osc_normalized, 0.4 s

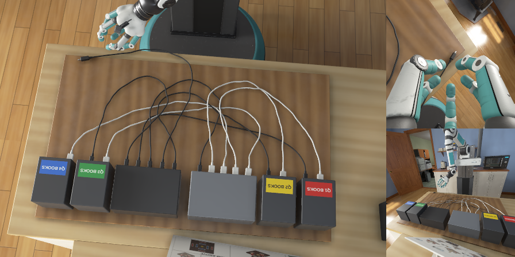R 379 -275 128, 26 -68 -68, -96 -14 -23, 38, tips 0 -27 147, 26 -9 147, 16 22 147, -16 22 147, -26 -8 147. Base. Camera 1075 31 1412, -31 -2 -95, -7 100 0

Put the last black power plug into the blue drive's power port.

[-0.036, -0.119, -0.239, 0.008, 0.007, -0.053, 0.52, 0.000, 0.000, 0.000, 0.000, 0.000, 0.000, 0.000, 0.000, 0.000, 0.000, 0.000, 0.000, 0.000, 0.000, 0.000, 0.000, 0.000, 0.000]
